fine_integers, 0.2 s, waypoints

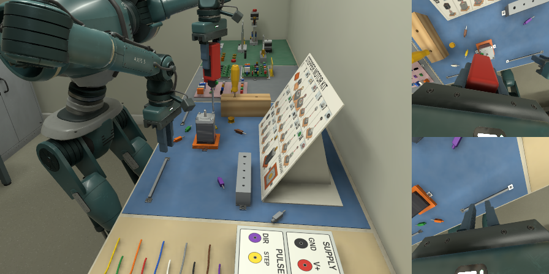R 327 -123 111, -1 -1 -100, 0 -100 1, 22. L 360 126 265, 0 -1 -100, -25 -97 1, 42. Base. Camera 713 -721 516, -36 80 -48, 92 39 -5
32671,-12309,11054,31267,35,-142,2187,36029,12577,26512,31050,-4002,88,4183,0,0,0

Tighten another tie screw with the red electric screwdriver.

32682,-12303,11014,31263,58,-109,2187,36056,12652,25728,31062,-4002,112,3226,0,-1,0
